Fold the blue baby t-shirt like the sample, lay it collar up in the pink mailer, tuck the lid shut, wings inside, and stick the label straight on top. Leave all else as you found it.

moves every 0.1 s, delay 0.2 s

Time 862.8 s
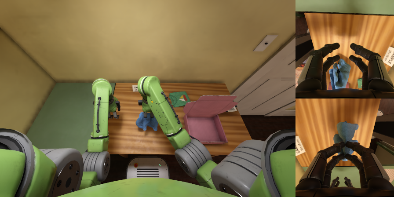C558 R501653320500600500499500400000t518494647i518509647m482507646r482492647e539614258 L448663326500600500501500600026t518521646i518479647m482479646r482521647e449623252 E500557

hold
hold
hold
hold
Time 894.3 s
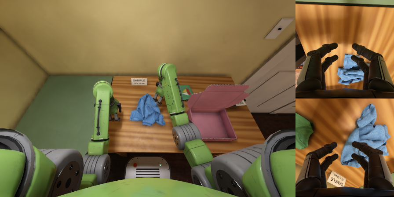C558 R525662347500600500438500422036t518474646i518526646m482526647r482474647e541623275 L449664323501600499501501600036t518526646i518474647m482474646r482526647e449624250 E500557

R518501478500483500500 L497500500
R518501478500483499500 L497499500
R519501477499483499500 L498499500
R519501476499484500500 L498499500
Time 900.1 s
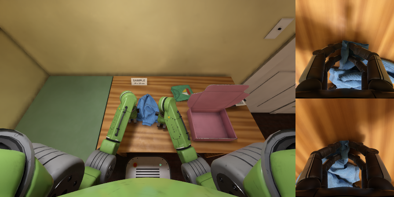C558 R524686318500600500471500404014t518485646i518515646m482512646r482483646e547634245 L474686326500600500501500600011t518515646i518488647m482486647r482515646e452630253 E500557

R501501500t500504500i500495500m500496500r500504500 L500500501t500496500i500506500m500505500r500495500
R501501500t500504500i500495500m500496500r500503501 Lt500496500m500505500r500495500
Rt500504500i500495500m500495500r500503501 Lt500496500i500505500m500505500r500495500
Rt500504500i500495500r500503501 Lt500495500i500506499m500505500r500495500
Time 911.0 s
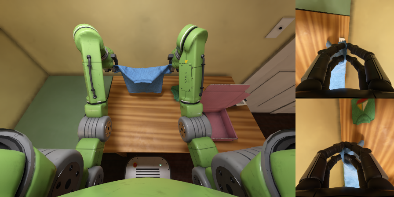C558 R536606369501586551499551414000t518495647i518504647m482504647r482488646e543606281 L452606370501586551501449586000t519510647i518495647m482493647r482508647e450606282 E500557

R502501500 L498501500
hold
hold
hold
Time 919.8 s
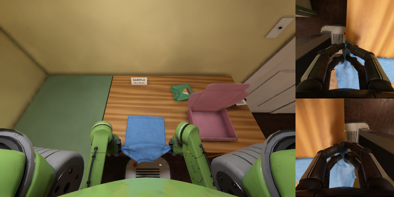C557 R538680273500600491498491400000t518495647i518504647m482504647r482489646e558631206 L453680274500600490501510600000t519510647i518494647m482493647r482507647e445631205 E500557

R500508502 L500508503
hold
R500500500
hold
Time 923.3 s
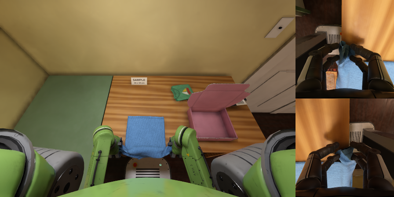C557 R538681275500600497498497400025t518479646i518521646m482521647r482479646e559633204 L453681276500600496501504600026t518521646i518479647m482479647r482521647e444632203 E500557

R500472503502500500500 L500472503502501500500
R499478505 L500478506
R498486508501500500500 L501486508501500500500
R496492515 L504492515
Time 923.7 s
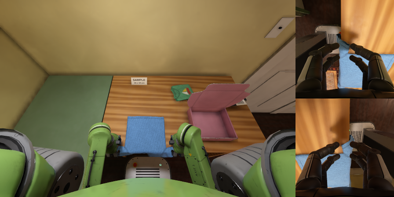C557 R538671277500600499498499400025t518479646i518521646m482521647r482479646e558630206 L453671277500600499501501600026t518521646i518479647m482479647r482521647e444629205 E500557

R494495521 L507495521
R491497528 L509497528
R489497532 L511497532
R488498534 L512498534
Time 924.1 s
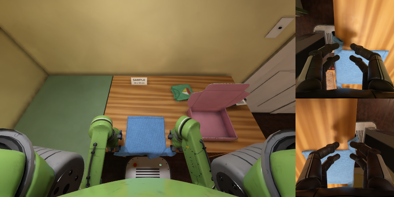C557 R535668287500600499498499400025t518479646i518521646m482521647r482479646e556631216 L457668287500600499501501600026t518521646i518479647m482479647r482521647e444630214 E500557

R488498534e490496533 L512498534
R488498532 L512498531
R489500529 L511499529
R490503525 L510503527
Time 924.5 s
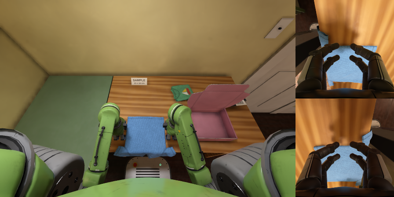C558 R531670299501600499498499400025t518479646i518521646m482521647r482479646e552632230 L462669300500600499501501600026t518521646i518479647m482479647r482521647e446632229 E500557

R490504524 L510505526
R489508523 L509508525
R489512522 L509511524
R490514522 L509514524
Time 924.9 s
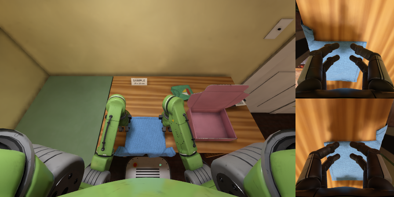C558 R526672310501600499498499400025t518479646i518521646m482521647r482479646e548634242 L466672311500600499501501600026t518521646i518479647m482479647r482521647e448633241 E500557

R490515521 L509515523
R492513516 L508513518
R494509510 L506509512
R497504504 L503504505
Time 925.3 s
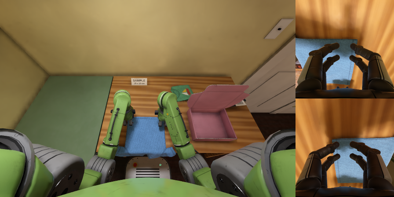C558 R522678319501600499498499400025t518479646i518521646m482521647r482479646e545637250 L470678321500600499501501600026t518521646i518479647m482479647r482521647e451636250 E500557

hold
hold
hold
hold
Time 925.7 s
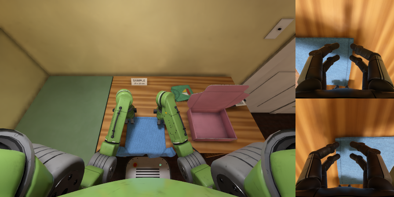C558 R521680321500600500498500400025t518479646i518521646m482521647r482479646e545638251 L471679323500600500501500600026t518521646i518479647m482479647r482521647e451637251 E500557

hold
R500499499
R500499498 L500499499
hold
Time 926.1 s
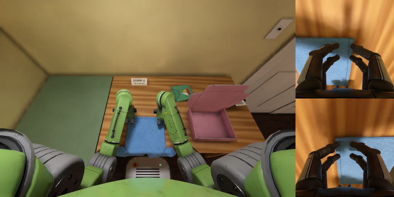C558 R521680321500600500498500400025t518479646i518521646m482521647r482479646e545638251 L471679323500600500501500600026t518521646i518479647m482479647r482521647e451637251 E500557

hold
hold
R500502499 L500502499
R500505499 L500505499
R500508499 L500508499
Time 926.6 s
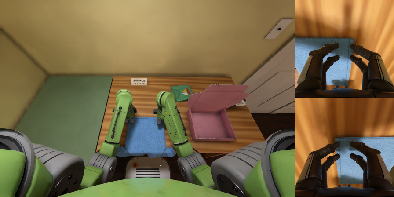C558 R521680320500600500498500400025t518479646i518521646m482521647r482479646e545638250 L470680323500600500501500600026t518521646i518479647m482479647r482521647e451637251 E500557

R500510499 L500510499
R500511500 L500510499
R500510500 L500510499
R500508499 L500508500
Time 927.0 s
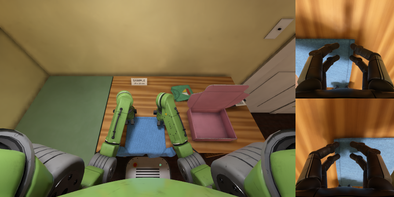C558 R521684321500600499498499400025t518479646i518521646m482521647r482479646e545640250 L470684323500600499501501600026t518521646i518479647m482479647r482521647e451639251 E500557

R500506499 L500506499
L500503499
hold
R501502499t500499500
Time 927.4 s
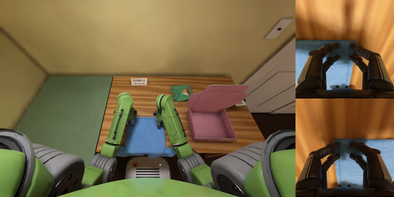C558 R521687321500600500498500400025t518479646i518521646m482521646r482479646e545640250 L470687323500600500501500600026t518521646i518479647m482479647r482521646e451640250 E500557

hold
Ri500501501r500500501 Lt501500500
R501502502 L500501502
R501502506t500499501 L501501506i500501500
R501502511 L501501510t500501501m500501500
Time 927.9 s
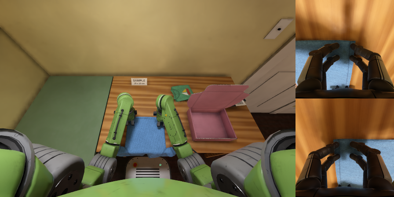C557 R521687321500600500498500400026t518479646i518521647m482521646r482480646e545640250 L471686324500600500501500600026t519521646i518479647m482479647r482521646e451640251 E500557

R502502515r500498501 L501502514
R502502516 L501501515
R502502516 L501501515
R502502516r500497500 L501502515
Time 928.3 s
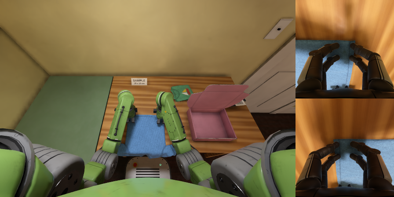C557 R522686327500600500498500400026t518479647i518522647m482521647r482480647e544640256 L471686329500600500501500600025t519520647i518479647m482479647r482521646e452639256 E500557

R502502515i500499500 L501502515r500501501
R502503515 L501501515t500502501
R502503516 L501502515t499503501
R502502516r500498501 L501502515
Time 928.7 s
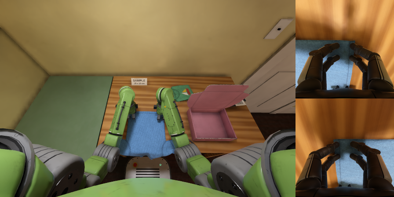C557 R522686335500600499498499400026t518480647i518521647m482521647r482479646e543639262 L472686337500600500501500600025t519520647i518479647m482479647r482520647e454638263 E500557

R502502515t501498500 L501502515
R502502515 L501502515t500503500
R502502515m500499500 L500502514r500502500
R502502516 L500502514
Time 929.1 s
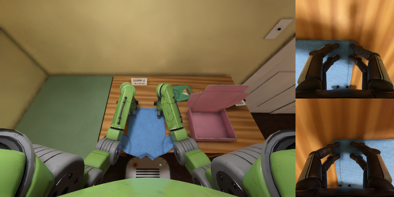C558 R523686340500600499498499400026t519479646i518521647m482521647r482479646e541638268 L472686342500600500501500600025t518521647i518479647m482479647r482520647e455637269 E500557

R502502516 L501502515
R501502515t499499501 L502502515r500503501
R501502515 L501502514m500499500
R502503515 L501502514
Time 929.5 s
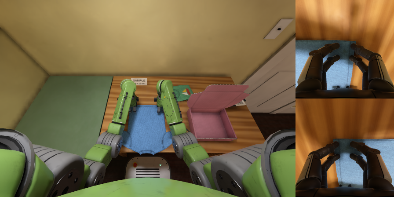C558 R523686347500600499498499400026t519479646i518521647m482521647r482479647e541636274 L473687349500600500501500600027t518522646i518479647m482479647r482521646e456635275 E500557

R502503515 L501502515t501501501
R502502515i500499500 L501502515
R502503515 L501502515
R502503516 L500502514
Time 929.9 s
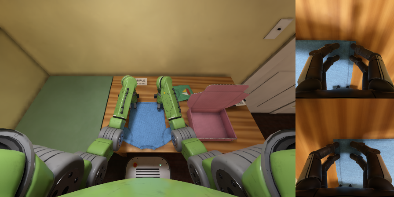C558 R524686354500600500498500400026t518479647i518521647m482521647r482479647e540634280 L473687355500600500501500600026t519521647i518479647m482478646r482521647e457633281 E500557

R502503515 L500502514m500501500
R502503511 L501502511i500499500
R501503508t500498500 L501502508
Lt499502500
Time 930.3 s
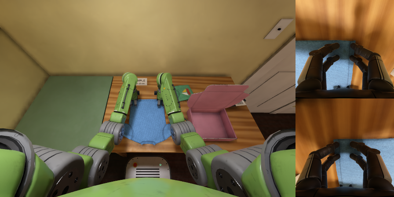C558 R524686360500600500498500400025t518479647i518521647m482521647r482479647e539631285 L474686361500600500501500600026t519521647i518479647m482479646r482521647e458631286 E500557

Ri500500499r500497501
Li500501500
Lm500500501
R501501499t500496500i500503500m500502500r500495501 L500500500t500503501i500498501m500497501r500504501
R501491499m500503500r500494501 L499491499i500497500r500504500
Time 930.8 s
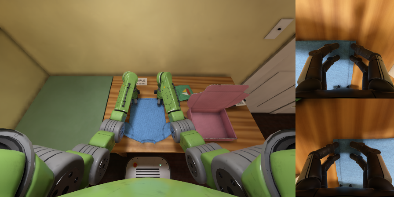C558 R524686362500600500498500400026t518478646i518520646m482521647r482479647e539631286 L474686362500600500501500600027t518522646i518479646m482479647r482521647e458630287 E500557

R500481500i500503501 L499481498500499500500t500503500i500497500m500497500r500504500
R497479499500504500500t500500501r500498500 L498478496500495500500t500501500r500501500
R494484497500508500500t500501500r500502499 L497483492500491500500t500499500i500499500r500499500
R492489498500512500500t500502500 L496488489499487500500t500499500i500501500
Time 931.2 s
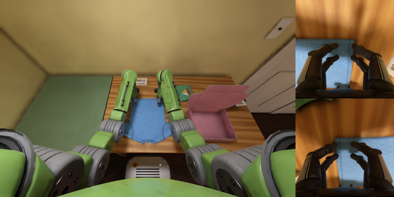C558 R524681361500600500496500400033t518475647i518524646m482524647r482474647e539629285 L473680361500600500498500600033t518525647i518476647m482476647r482525647e458629286 E500557

R489493499500514500500 L495492486499484500500i500501500
R487495499500515500500 L493494484500483500500
R486496499500515500500 L492495481500484500500
R484496499500515500500 L492496478499484500500
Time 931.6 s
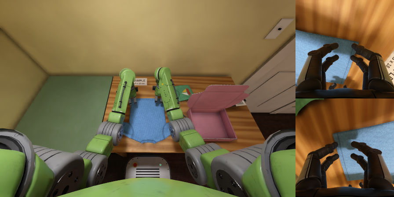C558 R519677361500600500473500404031t518477647i518524647m482524647r482476646e537629287 L470676355501600500473500596031t518524647i518477647m482476647r482524647e456629281 E500557

R483496498500515500500 L491497476499483500500
R482497498500515500500 L490497475499483500500
R481497498500514500500 L490497474499484500500
R481497499500514500500 L490498474499484500500e495504478
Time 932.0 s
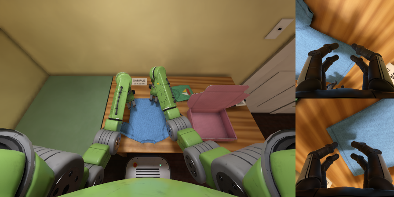C558 R511676361501600500452500412031t518477647i518524647m482524647r482476646e534628288 L466675345501600500449500586031t518524647i518477647m482476647r482524647e454630272 E500557

R481499499500515500500 L492499475499484500500e496503478
R480499499500515500500 L492499476499484501500e496501479
R481499498500515501500 L493499478499484500500e497500480
R481499498501515501500 L494500479499484500500e497500481
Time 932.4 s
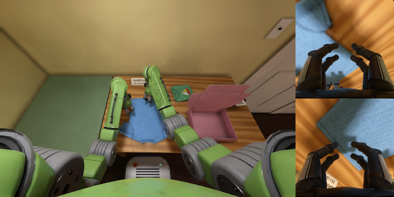C558 R503675361501600499436500423031t518477647i518524647m482524647r482476646e530626290 L463674336500600500432500573031t518524647i518477647m482476647r482524647e452631262 E500557

R482499499501515500500e495499501 L495500480499485500500e497500483
R481500499500516500500e490494503 L495501481499485500500
R480501499500517500500 L495501481500485500500
R480501499500516500500 L496501481500485501500
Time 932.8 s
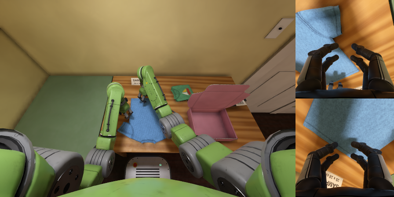C558 R495675361501600500420500441031t518477647i518524647m482524647r482476646e526625291 L460674327501600500417501555031t518524647i518477647m482476647r482524647e450631253 E500557

R480501498500516501500 L496502481499486501500
R479502498501516501500 L496502482499486500500
R479503499501517500500 L497502482500486500500
R479503499500517500500 L497503482500485500500
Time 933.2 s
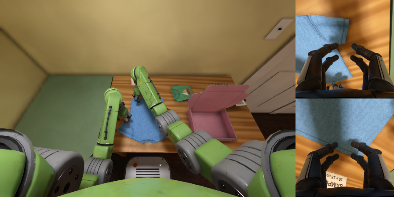C558 R485677361501600500406501465031t518477647i518524647m482524647r482476646e521623293 L458675318500600500406501533031t518524647i518477647m482476647r482524647e449630245 E500557

R479503499500516501500 L497503483500485500500
R477503499501516501500 L497504483500486500500
R478503499501516500500 L498504483500486500500
R482503498500513500500 L499503486500488500500
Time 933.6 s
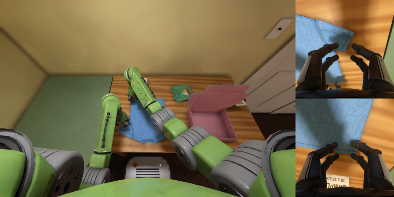C558 R475678361501600499401501490031t518477647i518524647m482524647r482476646e516620295 L456676311500600500401500511031t518524647i518477647m482476647r482524647e449630237 E500557

R487502498500509501500 L499502490499492500500
R494501499501505501500 L500502494499496500500
hold
hold
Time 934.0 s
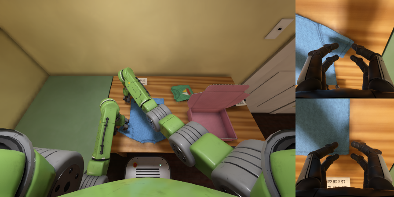C558 R470680361501600499400501501031t518477647i518524647m482524647r482476646e512617297 L456677308501600499400501501031t518524647i518477647m482476647r482524647e449629233 E500557

hold
hold
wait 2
R502498499
hold
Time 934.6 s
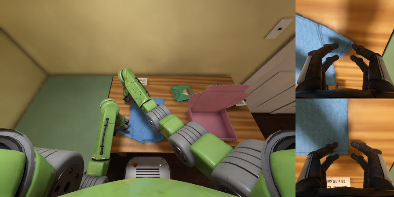C558 R470679361500600500400500501031t518477647i518524647m482524647r482476646e512617296 L456678308501600499400501501031t518524647i518477647m482476647r482524647e448629233 E500557

R501499499
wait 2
R501501499 L500502501
R500503500 L500505503
R500506500 L500508504
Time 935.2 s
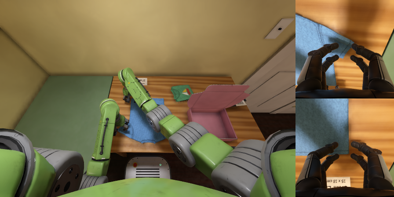C558 R470679361500600500400500501031t518477647i518524647m482524647r482476646e512617296 L456678308501600499400501501031t518524647i518477647m482476647r482524647e448629233 E500557

R500508501 L499511504
R501511500 L499513503
R501511499 L500512502
R501509499 L500510501
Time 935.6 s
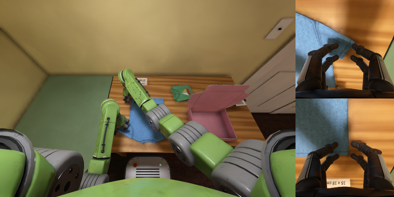C558 R470683361501600500400501501031t518477647i518524647m482524647r482476646e512617297 L455683310501600499400501501031t518524647i518477647m482476647r482524647e449631234 E500557

R501507499 L501507500
R501503499 L501503499
hold
Lt500499500i500499500
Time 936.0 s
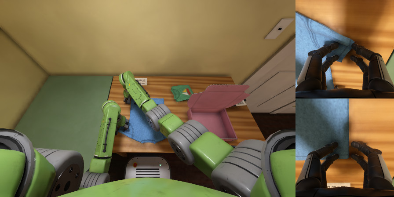C558 R470686361500600500400500501031t518477647i518524647m482524647r482476646e512616297 L455686311501600499400501501031t518524647i518477647m482476647r482524647e449632235 E500557

hold
Rt500503500i500497500m500497500r500502500 Lt500496500i500502500m500503500r500496500
R502502499t500505500i500495500m500495500r500504500 L502501499t500494500i500505500m500505500r500494500
R503502499i500495500 L503501499t500494500m500505500
R504502498t500505500i500495500m500495500r500504500 L503500499t500494500i500505500m500505500r500494500
